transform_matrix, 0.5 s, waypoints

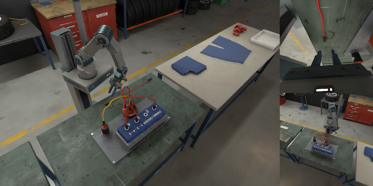R 324 -15 123, -14 -57 -81, 97 -23 0, 32. Base. Camera 1021 -713 1117, -36 60 -71, 84 54 4
matrix: 0.190 0.972 -0.136 0.324 0.790 -0.234 -0.566 -0.015 -0.583 0.000 -0.813 0.123; gripper: 0.032
base: 0.000 0.000 0.000

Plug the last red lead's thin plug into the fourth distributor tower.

matrix: 0.199 0.970 -0.141 0.309 0.796 -0.244 -0.554 -0.046 -0.572 -0.002 -0.820 0.042
